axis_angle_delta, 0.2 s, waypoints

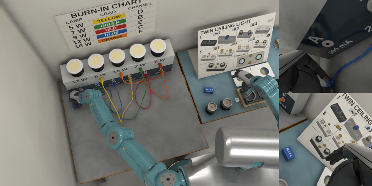R 443 -271 154, -8 0 -100, 100 0 -8, 96, tips 15 -12 123, 21 106 124, 4 106 125. L 619 558 15, -22 31 -93, -81 -59 -1, 4, tips 15 -34 125, 15 -63 127, 6 -43 74. Base. Camera 63 342 1445, 35 -9 -93, -27 -96 -1

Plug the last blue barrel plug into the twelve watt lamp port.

right position: 0.0 0.0 0.0; rotation: -0.47 -0.88 0.01 0.8
left position: -0.3 -0.1 -0.5; rotation: -0.60 0.78 0.18 0.8; gripper: 0.0; thumb: 0.0 -0.5 0.0; index: 0.1 1.0 -0.1; middle: 0.0 0.0 0.0
base: 0.0 0.0 0.0
